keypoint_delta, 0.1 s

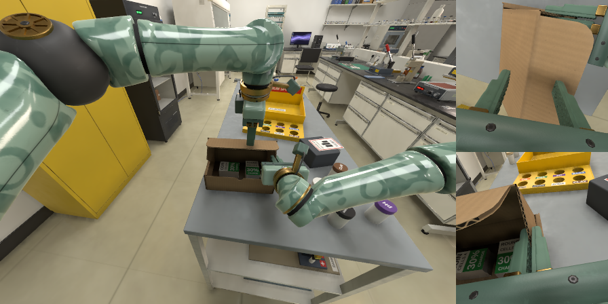R 151 329 367, 6 32 95, 100 -2 -5, 3. L 67 235 376, 4 98 20, -14 21 -97, 57. Base. Head 6 39. Camera 1305, 0 63 78, 100 0 0

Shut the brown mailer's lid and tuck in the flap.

R500498501496501500505501499 L499516500500500497501498506 B500500500 E499500
